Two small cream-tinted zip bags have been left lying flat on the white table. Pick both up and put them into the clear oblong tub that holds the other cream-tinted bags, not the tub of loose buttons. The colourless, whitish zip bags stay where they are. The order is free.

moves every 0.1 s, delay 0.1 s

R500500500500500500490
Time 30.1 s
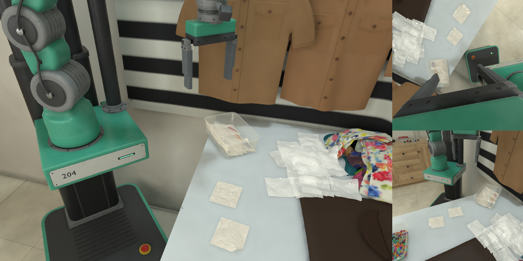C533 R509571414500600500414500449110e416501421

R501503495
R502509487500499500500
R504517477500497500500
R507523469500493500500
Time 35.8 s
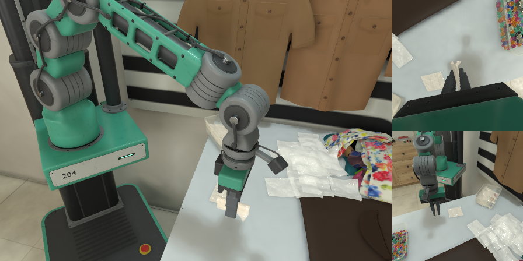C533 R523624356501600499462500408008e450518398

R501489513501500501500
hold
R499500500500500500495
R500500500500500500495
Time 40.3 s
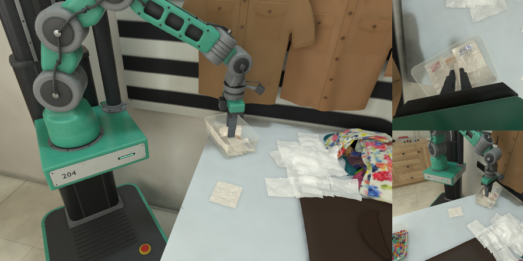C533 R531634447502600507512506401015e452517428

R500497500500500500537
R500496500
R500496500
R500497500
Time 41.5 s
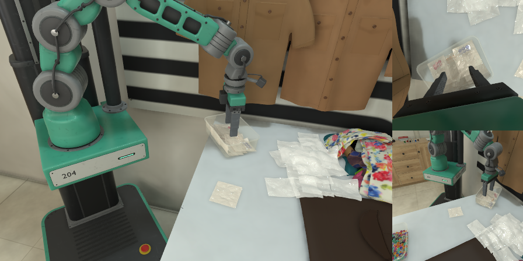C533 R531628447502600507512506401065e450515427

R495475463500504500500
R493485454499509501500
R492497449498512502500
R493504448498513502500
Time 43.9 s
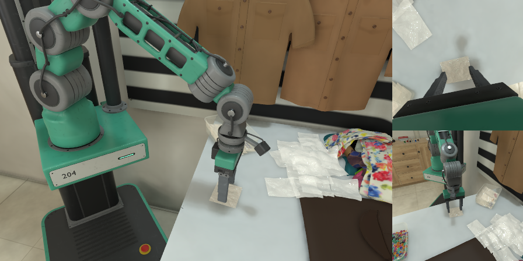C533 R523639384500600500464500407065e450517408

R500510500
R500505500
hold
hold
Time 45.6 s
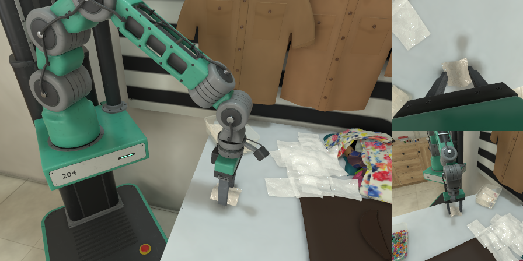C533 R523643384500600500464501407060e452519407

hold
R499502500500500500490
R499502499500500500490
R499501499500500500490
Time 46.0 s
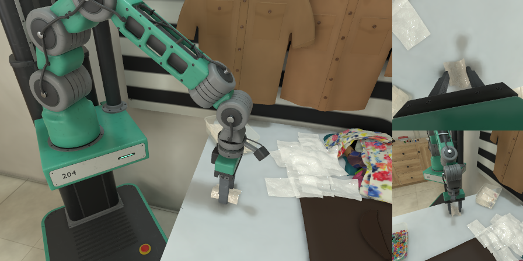C533 R523643384500600500464500407050e452519407

R499495500499500501490
R499487500
R500475502500500500490
R500467504500500500490
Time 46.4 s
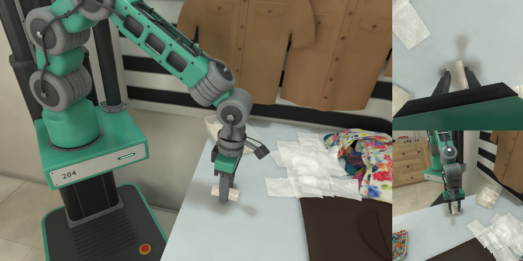C533 R523640384500600500464500407040e451518407

R502463511500500500490
R503463518500500500460
R502470521
R502479520
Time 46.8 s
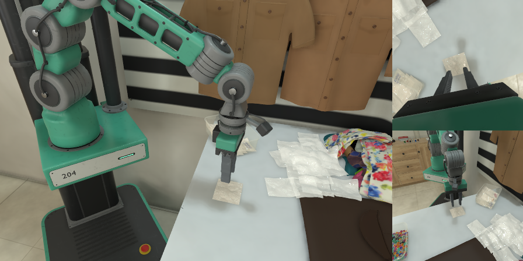C533 R523626388501600500464500407030e445512411

R502490513
R501496505
hold
hold
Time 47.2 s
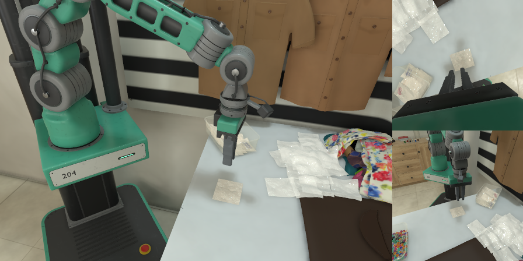C533 R524620394500600500464500407014e442511413

hold
hold
R500504497500499500540
R500508494500498500540
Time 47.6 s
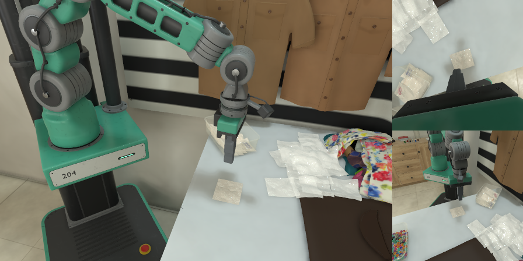C533 R524620394500600500464500407000e442511413

R500510493500497500540
R500510493500497500540
R500511494500497500540
R501511494500498500540
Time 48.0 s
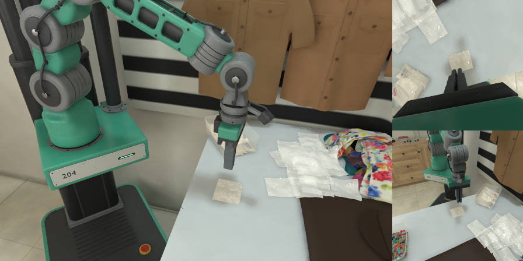C533 R524623392500600500467500406004e444512412

R500511495500497500540
R500511495500497500540
R500511495500498500540
R501511496500498500540
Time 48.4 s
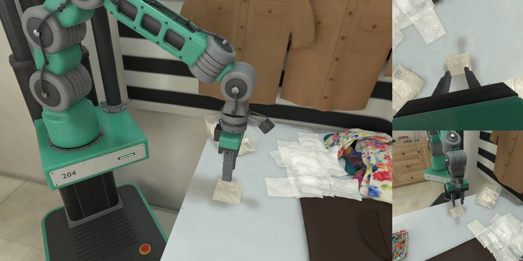C533 R524628389500600500471500404044e446514411

R500512497500498500540
R500512498500499500540
R500512499500500500533
R500512499
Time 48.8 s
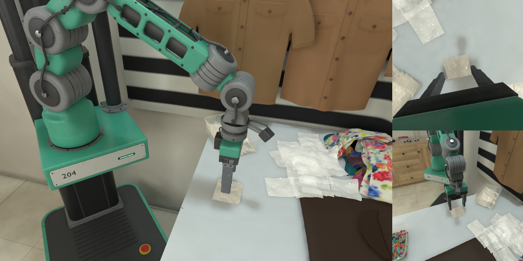C533 R524633388500600500473500404080e449516409

R500512499
R500512499
R500512500
R500512500
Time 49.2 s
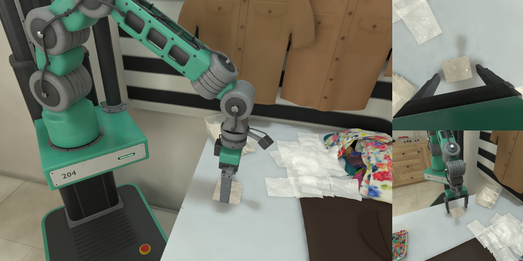C533 R524638387499600500473500404104e451518409

R500512500
R500510500
R500505500
hold
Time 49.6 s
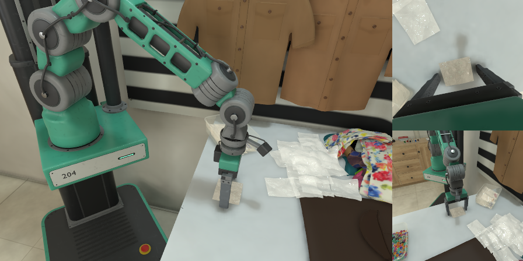C533 R524643387499600500473500404104e453519408

R500503500500500500500
hold
R499503500500500500460
R499502500500500500460
R499502500500500500460
hold
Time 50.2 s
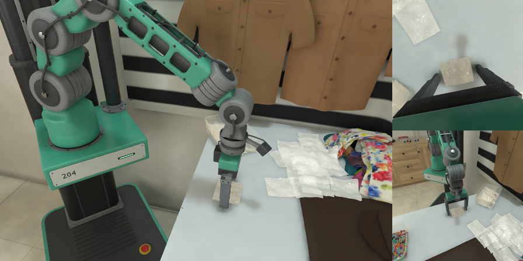C533 R524643387500600500473500404104e453519408

R499501500500500500460
R500501502500500500460
R500501500500500500460
R500501500500500500490
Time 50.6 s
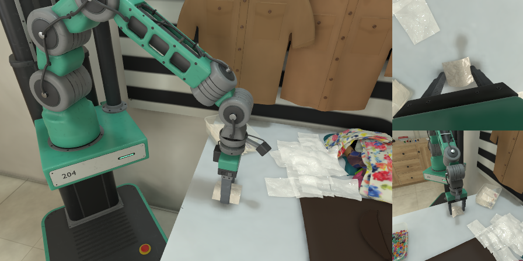C533 R524643387500600500473500404069e453519408

R500501500500500500490
R500501500500500500490
R500501500500500500490
R500501501500500500490
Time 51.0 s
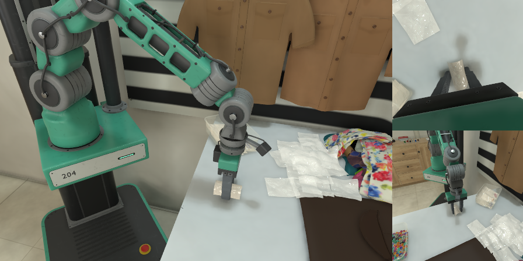C533 R524643387500600500473500404044e453519408

R500501500500500500490
R501501500500500500490
R500501499500500500490
R500501499500500500490
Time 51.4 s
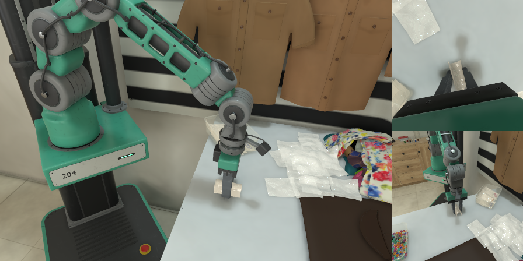C533 R524643388500600500473500404032e453519408

R500500500500500500490
R501494501500500500490
R501486501500500500490
R500475501500500500490
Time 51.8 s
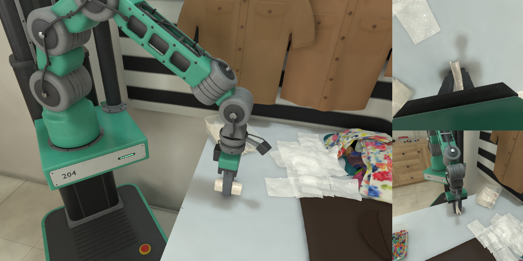C533 R524642388500600500473500404022e452519408

R500468504500500500490
R502463511500500500490
R503463518500500500492
R502470521500500501494
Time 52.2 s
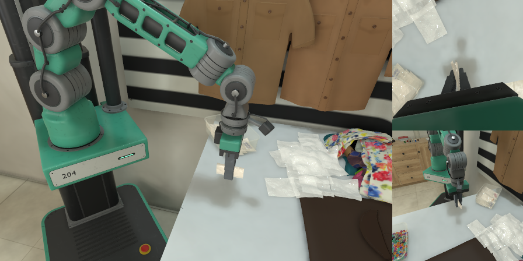C533 R525628391500600500473500404013e447514411

R502478520500500501493
R501489513501500500493
R500497505501500500493
hold
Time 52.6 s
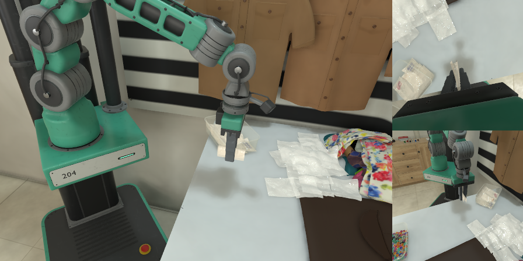C533 R525620398500600500473500404012e443511414

hold
R500500500500500500495
hold
hold
hold
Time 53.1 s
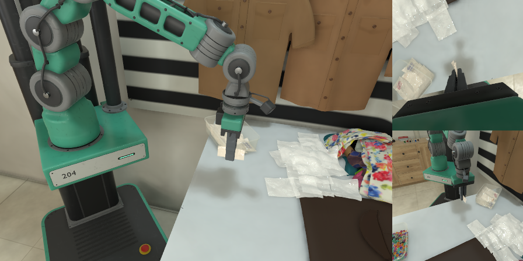C533 R525620397500600500473500404003e443511414

hold
hold
hold
R502498509500498500500
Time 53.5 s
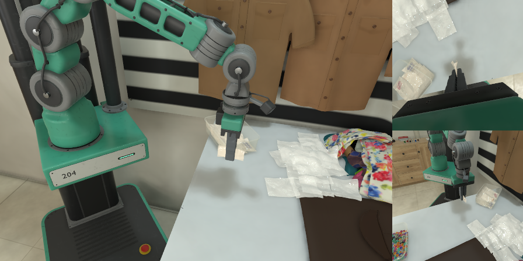C533 R525620397500600500473500404002e443511414

R505497519500495500500
R508495531500492500500
R509494539500489500500
R511493546500488500500
